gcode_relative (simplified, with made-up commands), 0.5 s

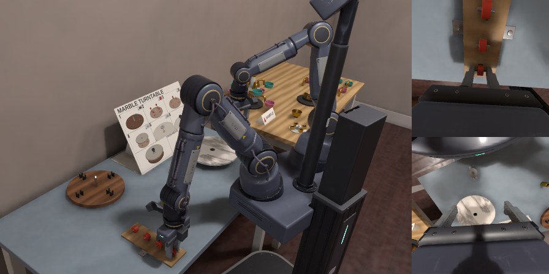R 304 52 250, 0 0 -100, 0 100 0, 110. L 93 512 27, 0 0 -100, 24 -97 0, 27. Base. Camera -586 1054 963, 63 -60 -50, -66 -75 7

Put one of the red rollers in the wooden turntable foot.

T2 G91 G1 X4.2 Y-0.5 Z19.2 A-0.2 B0.1 C1.0 S0.0
